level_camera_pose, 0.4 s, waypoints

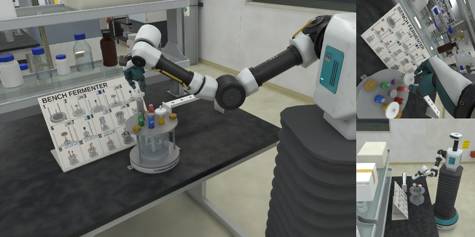R -161 406 1033, 15 97 17, -76 0 65, 19, tips 15 23 124, 15 72 125, 7 43 73, -10 41 65, -22 39 59. Base. Camera 710, -2 46 89, 100 4 0
R460601508515597517424500565019t500500500i500500500m500500500r500500500l500500500 B500500500

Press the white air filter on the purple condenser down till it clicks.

R460586508515597517424500565020m500501502r500500502l500500501
